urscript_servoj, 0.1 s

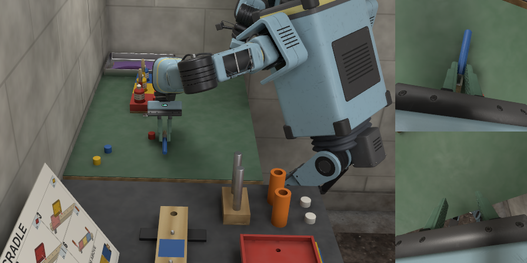R joints 120 -9 -85 111 -100 92 -95, 300 141 141, 21 15 -97, 57 -82 0, 54. L joints 73 99 -71 127 -106 98 -12, 230 539 26, -37 36 -85, 69 72 0, 15. Torso joints 410. Base. Camera -816 1535 898, 58 -64 -50, -73 -68 3
servoj([2.0881, -0.1593, -1.4842, 1.9376, -1.7490, 1.5994, -1.6559]) # right
rq_move(129) # right
servoj([1.2723, 1.7300, -1.2312, 2.2205, -1.8525, 1.7121, -0.2032]) # left
rq_move(220) # left
set_torso([0.410])
set_base([0.000, 0.000, 0.0000])

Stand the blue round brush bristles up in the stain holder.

servoj([1.3007, 1.7539, -1.1770, 2.2401, -1.8017, 1.7713, -0.2236]) # left
rq_move(255) # left
